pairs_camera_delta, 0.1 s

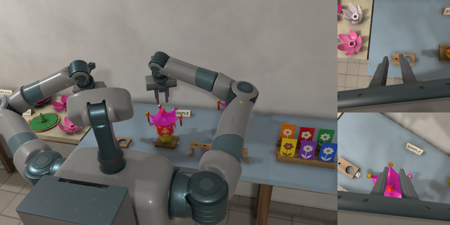R -31 -59 1371, 2 52 86, 99 -15 7, 30. L -314 -24 1354, 11 51 85, 99 -3 -11, 30. Base. Camera 928, -8 -83 -56

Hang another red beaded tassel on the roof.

R: position x=+45 y=+10 z=-48 rotation rx=-0.4 ry=+2.3 rz=+1.6 | L: position x=+0 y=+0 z=+0 | base forward=+0 left=+0 turn_left=+0.0
